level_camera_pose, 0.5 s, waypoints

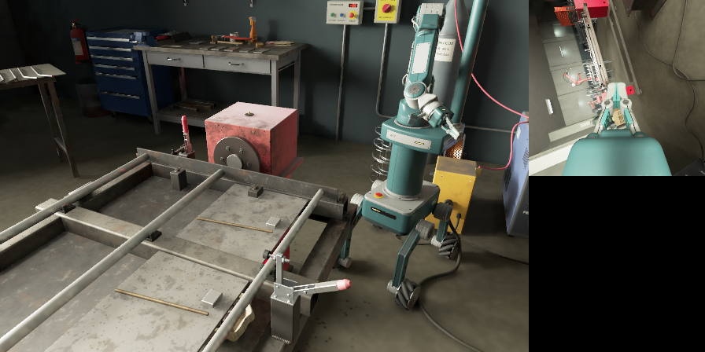R 564 431 1067, 35 35 -87, -12 94 33, 0. Base. Camera 1460, -1 46 89, 100 2 0
R641608517535535413488594533000 B500500500

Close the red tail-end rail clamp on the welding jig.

B496561491
